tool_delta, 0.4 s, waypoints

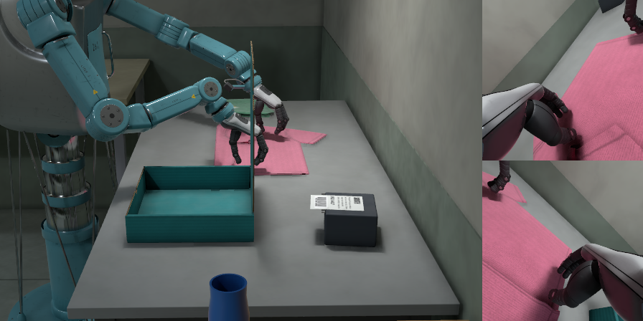R 14 644 1734, 2 100 0, 100 -2 -8, 34, tips 15 22 124, 21 71 126, 4 71 125. L 84 642 1993, 2 100 -1, -93 3 37, 34, tips 15 -23 125, 21 -71 125, 4 -71 125. Base. Camera 681, 0 35 94, 100 1 0

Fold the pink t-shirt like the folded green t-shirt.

R512510455493500516501t500500500i500500500m500499500 L496489453507499500501t500500500i500500500m500500500 B500500500
